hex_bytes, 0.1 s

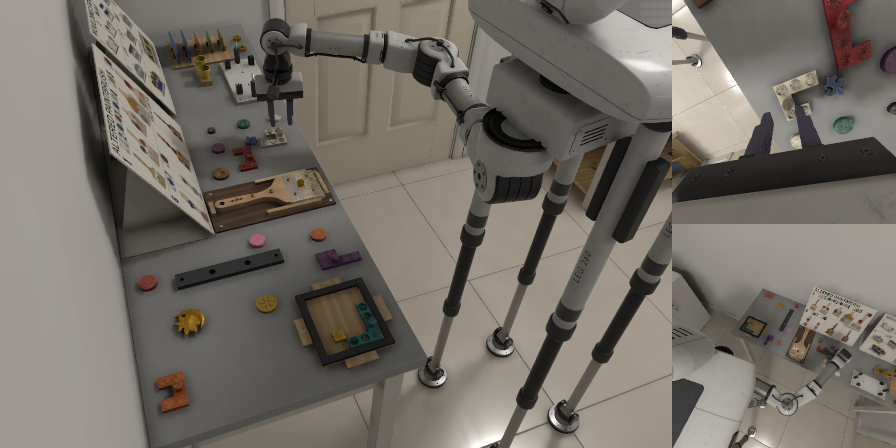R -125 853 1227, 0 100 0, -99 0 -17, 32. Base. Camera 904, 1 70 71, 100 -2 0

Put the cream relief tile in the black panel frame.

80780B81C800800800B61800800800
